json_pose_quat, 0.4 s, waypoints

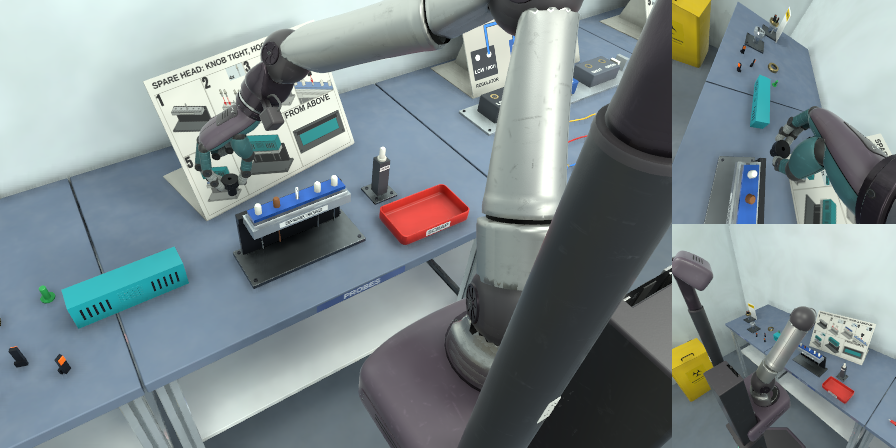R 521 194 1071, -2 -1 -100, 39 92 -2, 21, tips 14 27 124, 24 63 126, 6 65 125, -10 43 56, -22 42 51. Base. Camera -160 380 1657, 61 -35 -71, -49 -87 1
{"arm": {"position": [0.521, 0.194, 1.071], "rotation": [0.010, -0.201, -0.980, 0.008], "gripper": 0.021, "thumb": [0.014, 0.027, 0.124], "index": [0.024, 0.063, 0.126], "middle": [0.006, 0.065, 0.125], "ring": [-0.010, 0.043, 0.056], "little": [-0.022, 0.042, 0.051]}, "base": [0.000, 0.000, 0.000]}

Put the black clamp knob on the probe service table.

{"arm": {"position": [0.530, 0.234, 1.066], "rotation": [0.001, -0.492, -0.871, 0.001], "gripper": 0.006, "thumb": [0.015, 0.039, 0.121], "index": [0.023, 0.056, 0.124], "middle": [0.006, 0.059, 0.123], "little": [-0.021, 0.042, 0.051]}}
